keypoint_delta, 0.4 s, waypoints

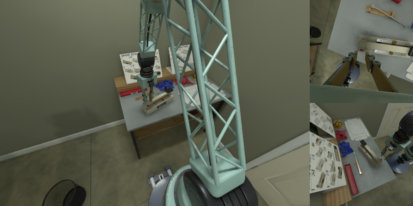R -53 617 641, 0 100 0, 79 0 61, 34. Camera 792, 0 71 70, 100 0 0

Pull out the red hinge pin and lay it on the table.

R500558501499500500499501500
